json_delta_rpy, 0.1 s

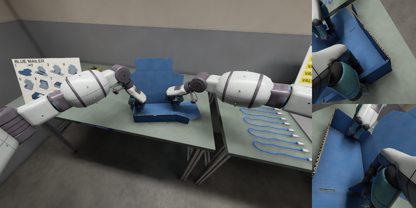R 763 -107 44, 20 0 -98, 40 91 8, 0, tips 21 45 133, 28 64 136, 9 56 78. L 717 127 33, 1 27 -96, 0 96 27, 0, tips 23 -46 152, 27 -70 154, 9 -55 89. Base. Camera 203 0 583, 72 0 -70, 0 -100 0

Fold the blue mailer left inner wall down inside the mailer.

{"left": {"position": {"x": -0.4, "y": 0.7, "z": -2.0}, "middle": {"middle_x": 0.0, "middle_y": -0.7, "middle_z": -2.1}}}
